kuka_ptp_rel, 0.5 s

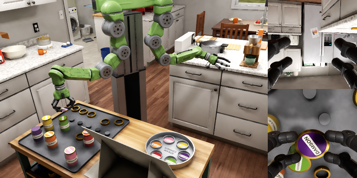R joints 85 -14 58 66 125 142 -48, 113 -597 111, 0 0 -100, 5 100 -1, 35, tips 19 -27 130, 18 24 130, -18 25 130, -18 -26 130. L joints 80 -30 48 79 74 -60 -137, 328 636 166, 77 54 -35, -57 82 0, 67, tips 18 42 147, 18 -42 147, -18 -42 147, -18 42 147. Torso joints 824. Base. Camera 1420 -846 883, -77 44 -46, 52 85 -5

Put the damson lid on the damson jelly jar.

R: PTP_REL {A1 -2.97, A2 28.93, A3 -14.88, A4 -17.52, A5 4.67, A6 -6.81, A7 4.20}
R: GRIP(20.4)
R: SET_index({index_x 0.0, index_y 0.9, index_z -0.1})
R: SET_middle({middle_x 0.0, middle_y -0.1, middle_z 0.8})
R: SET_ring({ring_x 0.0, ring_y -1.0, ring_z 0.9})
L: PTP_REL {A1 0.04, A2 0.15, A3 -0.05, A4 -0.15, A5 0.05, A6 -0.03, A7 -0.03}
L: GRIP(67.6)
